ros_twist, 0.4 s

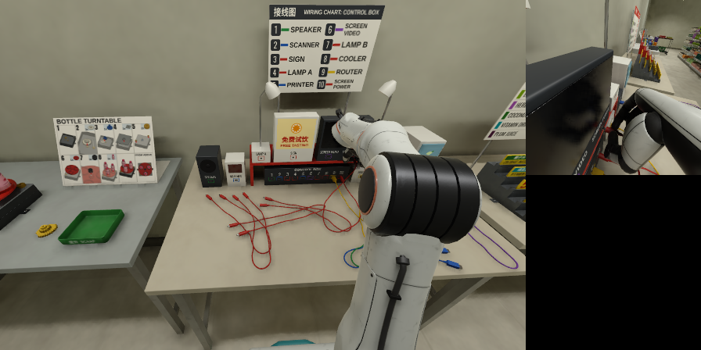R 741 -271 144, 49 2 -87, 3 -100 0, 0, tips 24 54 154, 26 81 156, 9 64 89, -14 61 80, -31 60 72. Base. Head -3 37. Camera 29 151 622, 80 -4 -60, -5 -100 0

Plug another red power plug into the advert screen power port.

twist: {linear: {x: 0.014, y: 0.001, z: -0.001}, angular: {x: 0.00, y: 0.00, z: 0.00}}
gripper: {position: 0.000}
thumb: {thumb_x: -0.003, thumb_y: -0.017, thumb_z: 0.008}
index: {index_x: -0.003, index_y: 0.015, index_z: 0.008}
middle: {middle_x: 0.000, middle_y: 0.000, middle_z: -0.003}
ring: {ring_x: 0.000, ring_y: 0.000, ring_z: 0.000}
little: {little_x: 0.000, little_y: 0.000, little_z: 0.000}
cmd_vel: {linear: {x: 0.000, y: 0.000}, angular: {z: 0.000}}
head: {pan: 0.00, tilt: 0.00}
